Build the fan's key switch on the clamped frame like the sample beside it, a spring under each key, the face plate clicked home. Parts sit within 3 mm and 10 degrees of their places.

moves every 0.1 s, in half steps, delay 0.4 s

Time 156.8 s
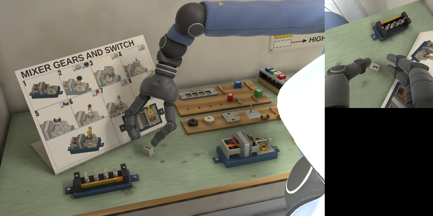C530 R480645467467586461409481536036t500470677i515529678m485529678e621575496

R499500496519498485500
R497500495522500482500
R497502495523500480500
R496500492523500480500
R498500493520500483500
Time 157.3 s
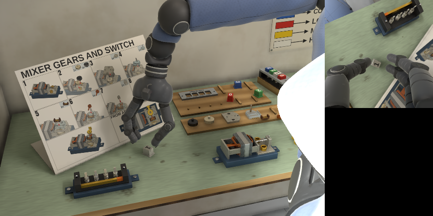C530 R479646467482596479406489533036t500470677i515529678m485529678e605550491

R499500496516500488500
R501500498511500491500
hold
R501498496503500499500
hold
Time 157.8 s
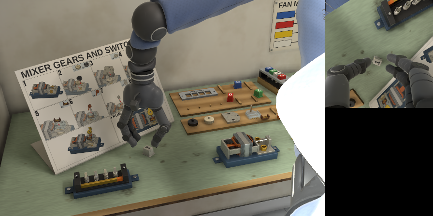C530 R479648466498600497405499532036t500470677i515529678m485529678e586529481

hold
R504504501t500503500i500497500m500497500
R506514502t500505499i500496499m500496499
R504520501t500503500i500497500m500497500
R503520499t500506498i500495499m500495499
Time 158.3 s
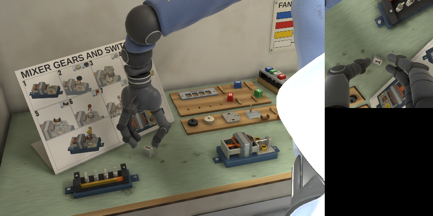C530 R479648466500600500405500532036t500470677i515529678m485529678e583526480

R501518498t500499500i500501500m500501500
R501514498i500501500m500501500
R501510498
R501506498t500499501
R501502498
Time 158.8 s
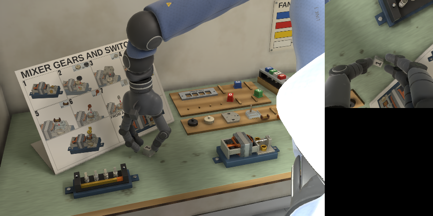C530 R480653467500600500405500532026t500475676i515524678m485524677e582529481

hold
hold
Rt500507500m500494501
hold
Rm500493501
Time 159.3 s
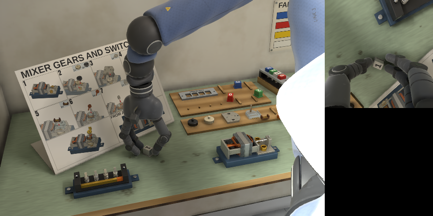C530 R480656467500600500405500532030t500473677i515526678m485526678e581530483

Rm500492500
Rt500502500m500491499
Rt500504499m500490498
Rt500505499m500489497
Rt500507498m500487496
Rt500509497m500487495
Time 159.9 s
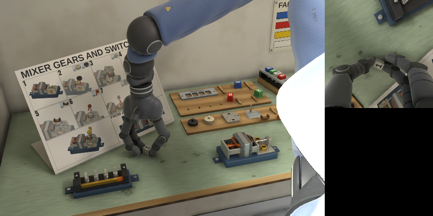C530 R480655467500600500405500532021t500478677i515526678m485519679e581530483

Rt500511496
hold
hold
R501478496
R501458496500496500500
